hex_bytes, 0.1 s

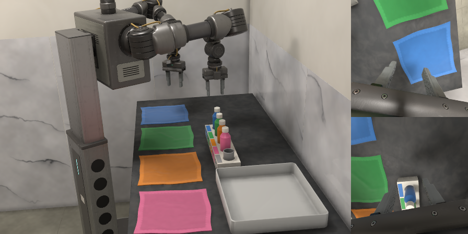R 156 663 1905, 0 100 0, 98 0 20, 57. L -37 663 2068, 0 100 0, -88 0 48, 59. Base. Camera 855, -2 38 93, 100 5 0

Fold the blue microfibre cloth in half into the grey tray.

8008008008008008007B58008008008008008007768008008C4
